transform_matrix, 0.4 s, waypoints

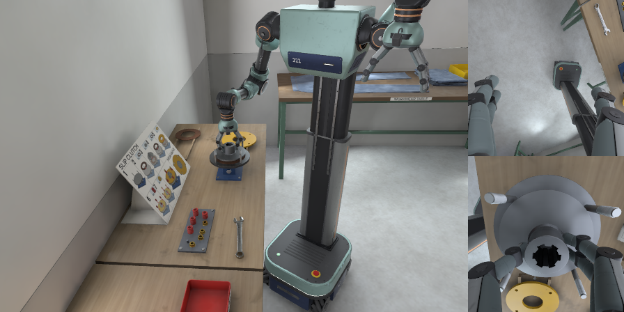R 306 -308 977, -1 0 -100, 67 -75 -1, 45, tips 0 -32 145, 12 30 147, -12 30 146. L 411 362 1427, 0 0 -100, 0 -100 0, 126, tips 0 75 145, 12 -74 147, -12 -74 147. Base. Camera 1318 554 1699, -67 -55 -50, -62 79 -4
right matrix: 0.746 0.666 -0.006 0.306 0.666 -0.746 0.002 -0.308 -0.003 -0.006 -1.000 0.977; gripper: 0.045; thumb: 0.000 -0.032 0.145; index: 0.012 0.030 0.147; middle: -0.012 0.030 0.146
left matrix: 1.000 0.000 0.000 0.411 0.000 -1.000 -0.002 0.362 0.000 0.002 -1.000 1.427; gripper: 0.126; thumb: 0.000 0.075 0.145; index: 0.012 -0.074 0.147; middle: -0.012 -0.074 0.147
base: 0.000 0.000 0.000

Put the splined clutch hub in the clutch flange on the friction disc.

right matrix: 0.746 0.666 -0.001 0.306 0.666 -0.746 0.001 -0.308 -0.001 -0.002 -1.000 0.968; gripper: 0.030; thumb: 0.000 0.003 0.130; index: 0.012 0.003 0.138; middle: -0.012 0.004 0.137
left matrix: 1.000 0.000 -0.001 0.410 0.000 -1.000 -0.002 0.362 -0.001 0.002 -1.000 1.427
